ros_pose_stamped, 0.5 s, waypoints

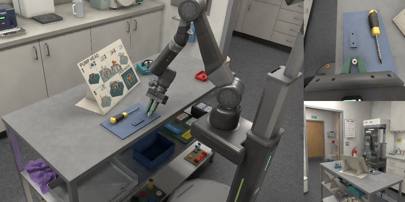R 370 230 31, -5 57 -82, 100 9 0, 18. Base. Camera -496 1096 901, 59 -60 -54, -68 -73 6
pose: {position: {x: 0.3704, y: 0.2304, z: 0.0314}, orientation: {x: -0.644, y: -0.704, z: -0.203, w: 0.221}}
gripper: {position: 0.0184}
base: {forward: 0.0000, left: 0.0000, turn_left: 0.000}

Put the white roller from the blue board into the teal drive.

pose: {position: {x: 0.3741, y: 0.2276, z: 0.0566}, orientation: {x: -0.646, y: -0.701, z: -0.203, w: 0.223}}
gripper: {position: 0.0004}
base: {forward: 0.0003, left: -0.0002, turn_left: 0.000}
